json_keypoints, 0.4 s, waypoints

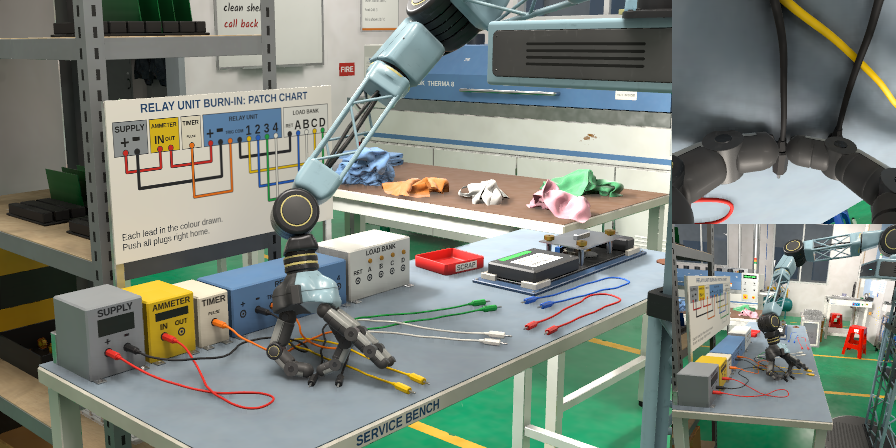R 519 263 8, -35 11 -93, -72 -66 19, 5, tips 0 -16 157, 30 121 160, 0 12 160, -30 120 161. Base. Camera -629 1091 571, 78 -59 -21, -61 -79 -1
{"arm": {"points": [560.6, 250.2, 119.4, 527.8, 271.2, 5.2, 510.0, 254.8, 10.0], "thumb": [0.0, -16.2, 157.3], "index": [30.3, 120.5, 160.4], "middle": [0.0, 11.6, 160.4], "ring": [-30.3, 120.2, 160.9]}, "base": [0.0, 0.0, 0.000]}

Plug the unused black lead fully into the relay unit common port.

{"arm": {"points": [560.3, 249.8, 122.0, 526.5, 269.8, 8.1, 511.6, 256.5, 12.0], "thumb": [0.0, -11.7, 154.8], "index": [30.3, 107.7, 169.8], "middle": [0.0, 3.1, 155.4], "ring": [-30.3, 108.1, 169.6]}, "base": [0.2, 0.0, 0.000]}
